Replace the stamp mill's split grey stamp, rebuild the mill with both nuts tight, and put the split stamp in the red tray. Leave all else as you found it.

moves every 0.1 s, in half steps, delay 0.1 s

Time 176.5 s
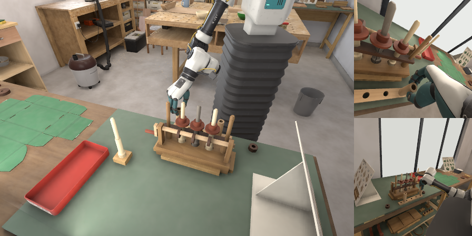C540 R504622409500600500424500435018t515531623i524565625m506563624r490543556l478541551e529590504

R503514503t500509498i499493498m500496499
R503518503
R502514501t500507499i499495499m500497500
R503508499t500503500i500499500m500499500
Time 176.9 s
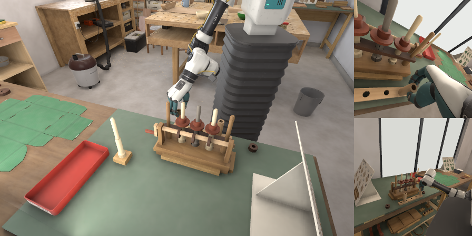C540 R504625410500600500424500435018t515531624i523564625m506563625r490543556l478541551e530591505

Rt501499499i500502500m500501499
Rt501497499i500504500m500503499
R502498501t501495500i500505500m500505500
Rt500492500i500507500m500508500r500498504l501499504
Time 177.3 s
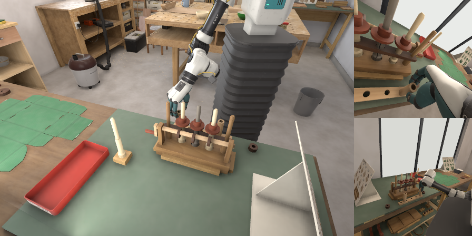C540 R504626410500600500424500435025t515528623i523568625m506566624r490543556l478541551e530591505

Rt500493501i500504500m500507501r500499503l500499503
Rr500498507l501498506
Rr500499504l500499503
Rr500500504l500500503
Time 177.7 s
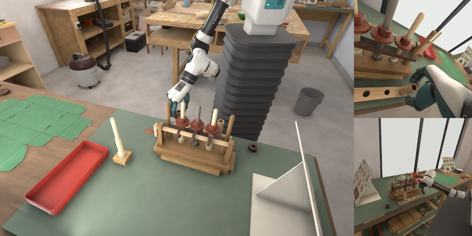C540 R504626410500600500424500435037t515521624i524572625m506573625r490541562l478539556e530591505

Rr500500502l500500502
Rr500500502
Rl501500502
Rr500500502
R503486499r500499501l501500501
R503468499r500499501
R502440495
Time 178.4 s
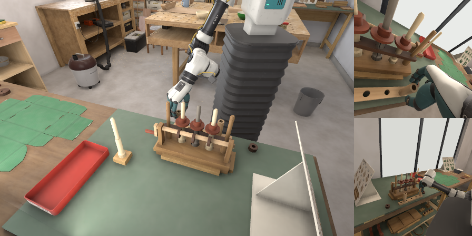C540 R504624410500600500424500435037t515521624i524572625m506573625r490541565l479539559e530591505

R502418486
R504400471
R507392455
R507388444500494500500
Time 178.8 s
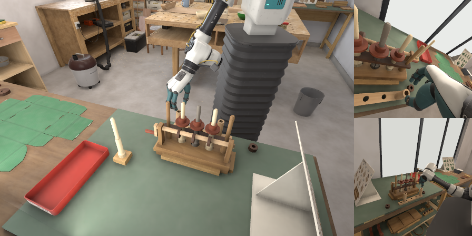C540 R504608406500600500424500435037t515521624i523572625m506573625r490540566l479539559e526588495

R507390438500484500500
R507402438502466501500
R505426443502446501500
R506452452500432500500
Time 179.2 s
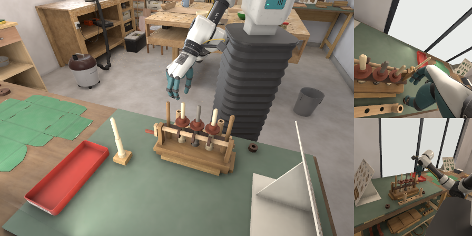C540 R505588394500600500435500424037t515521624i523572625m506573625r490540566l479539559e523582479

R505470459498426499500
R506482466498428499500
R506484466498426499500
R505498467498430499500
